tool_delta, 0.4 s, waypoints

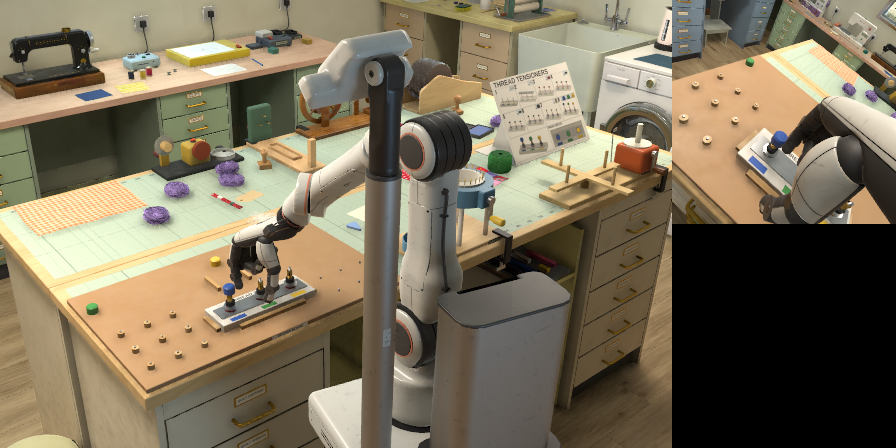R -189 933 1529, -8 99 -9, -79 -1 61, 45, tips 21 20 177, 20 111 178, 9 62 105, -14 57 94, -31 55 85. Base. Camera 1042, 0 45 89, 100 0 0

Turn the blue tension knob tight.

R529502505501500499499t500500500i502500500m500500500r500500500l500500500 B500500500
